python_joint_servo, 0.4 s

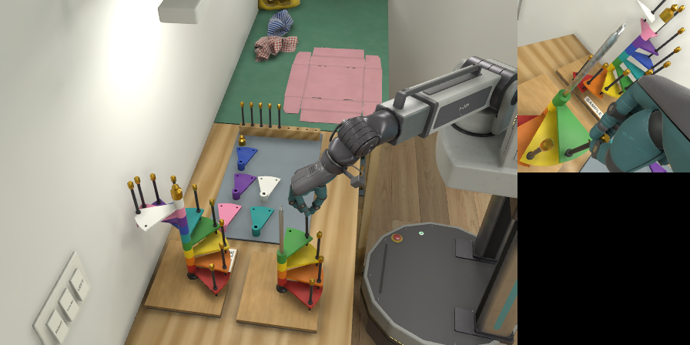R joints -57 101 90 -22 -72 38, 451 520 1056, -2 -1 -100, 94 34 -2, 1, tips 15 39 121, 23 49 119, 6 60 123, -8 29 64, -17 31 57. Torso joints 648. Base. Camera 290 1380 1966, 23 -71 -67, -96 -27 -4
arm.servo_j([-0.990, 1.767, 0.090, -0.375, -1.264, 0.665])
arm.gripper.move(0.001)
arm.move_thumb(0.015, 0.039, 0.121)
arm.move_index(0.023, 0.049, 0.119)
arm.move_middle(0.006, 0.060, 0.123)
arm.move_ring(-0.008, 0.029, 0.064)
arm.move_little(-0.017, 0.031, 0.057)
torso.move(0.648)
base.move(0.000, 0.000, 0.000)

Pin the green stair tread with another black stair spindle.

arm.servo_j([-0.986, 1.763, 0.090, -0.374, -1.258, 0.663])
arm.gripper.move(0.000)
arm.move_thumb(0.013, 0.048, 0.118)
arm.move_index(0.023, 0.048, 0.119)
arm.move_middle(0.005, 0.051, 0.119)
arm.move_ring(-0.009, 0.029, 0.063)
arm.move_little(-0.016, 0.031, 0.058)
